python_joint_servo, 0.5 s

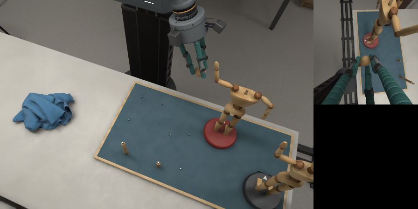R joints 18 -95 27 130 19 -1 110, 300 345 274, 9 39 -92, 77 56 32, 35. Torso joints 868. Base. Camera 800 379 891, -46 -17 -87, -36 93 1
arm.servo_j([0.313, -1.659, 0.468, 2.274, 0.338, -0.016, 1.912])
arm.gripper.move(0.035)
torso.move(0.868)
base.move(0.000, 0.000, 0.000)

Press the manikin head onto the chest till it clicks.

arm.servo_j([1.064, -2.262, 0.555, 1.851, 0.750, 0.151, 1.118])
arm.gripper.move(0.000)
torso.move(0.867)
